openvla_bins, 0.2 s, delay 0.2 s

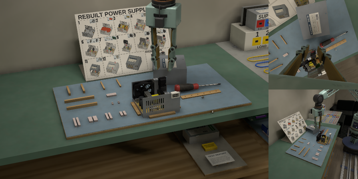R 118 -104 1674, 4 89 45, 94 13 -33, 41. Base. Camera 816, -3 -89 -46

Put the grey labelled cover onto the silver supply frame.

131 124 141 126 86 107 148 128 128 128
